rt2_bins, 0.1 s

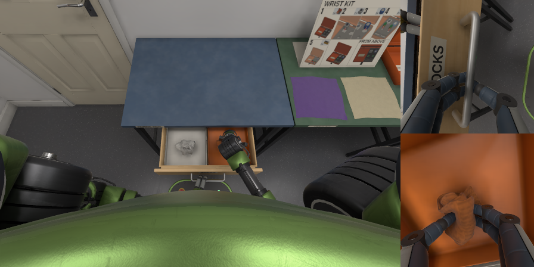R 350 -131 27, 2 0 -100, -98 21 -2, 23, tips 0 -27 144, 12 13 146, -12 14 147. L 189 -16 26, 79 -26 -55, -57 -1 -82, 0, tips 0 5 143, 12 -1 143, -12 2 142. Base. Head 0 69. Camera 87 1 895, 36 0 -93, 0 -100 0

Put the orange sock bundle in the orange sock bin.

0 128 128 128 128 128 128 179 128 128 128 128 130 128 128 130 128 128 128 128 128 128 128 255 128 128 128 128 128 128 128 128 128 128 128 128 128 128
